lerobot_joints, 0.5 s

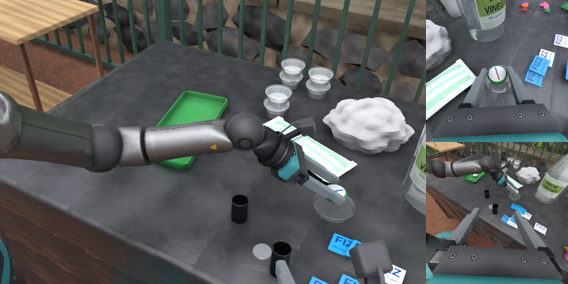R joints 42 34 -18 102 -86 84 -36, 444 -56 224, 15 85 -50, 98 -19 -3, 80. L joints 34 33 -24 81 -142 49 3, 622 230 53, 79 -19 -59, -23 -97 1, 47. Torso joints 124. Camera 260 -326 647, 16 77 -61, 98 -20 0
{"right_j1.pos": 42.1, "right_j2.pos": 33.9, "right_j3.pos": -17.6, "right_j4.pos": 102.3, "right_j5.pos": -86.3, "right_j6.pos": 84.1, "right_j7.pos": -35.8, "right_grip.pos": 100, "left_j1.pos": 33.5, "left_j2.pos": 32.5, "left_j3.pos": -23.9, "left_j4.pos": 81.5, "left_j5.pos": -141.6, "left_j6.pos": 48.6, "left_j7.pos": 3.0, "left_grip.pos": 58, "t1.pos": 124.3}

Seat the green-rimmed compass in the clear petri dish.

{"right_j1.pos": 42.1, "right_j2.pos": 33.9, "right_j3.pos": -17.6, "right_j4.pos": 102.3, "right_j5.pos": -86.3, "right_j6.pos": 84.1, "right_j7.pos": -35.8, "right_grip.pos": 100, "left_j1.pos": 32.4, "left_j2.pos": 31.3, "left_j3.pos": -24.6, "left_j4.pos": 77.9, "left_j5.pos": -141.6, "left_j6.pos": 44.5, "left_j7.pos": 1.3, "left_grip.pos": 49, "t1.pos": 124.3}
